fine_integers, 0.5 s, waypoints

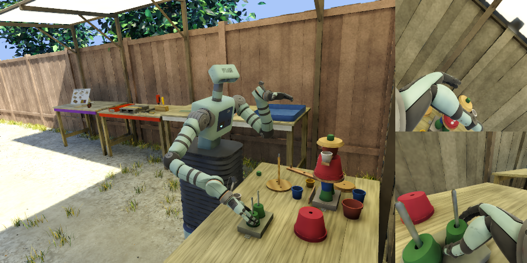R 532 -542 64, 57 47 -68, 64 -77 0, 61, tips 13 2 105, 18 76 105, 3 76 105. L 494 -30 470, 48 -87 -8, -87 -48 5, 81, tips 13 10 103, 18 -89 104, 3 -90 105. Base. Camera 922 -1418 728, -56 78 -28, 82 56 -8
53220,-54182,6395,-24889,-9078,-10974,6067,1312,246,10451,1795,7554,10523,325,7591,10470,49429,-2969,47020,16578,-9255,14761,8060,1269,1029,10332,1783,-8902,10426,342,-8952,10525,0,0,0

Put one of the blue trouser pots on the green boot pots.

51122,-55255,8278,-24818,-9018,-11004,6812,1312,-155,10451,1795,7954,10523,325,7992,10570,49433,-2958,47099,16580,-9257,14762,8060,1269,1029,10332,1783,-8902,10426,343,-8952,10525,0,0,0
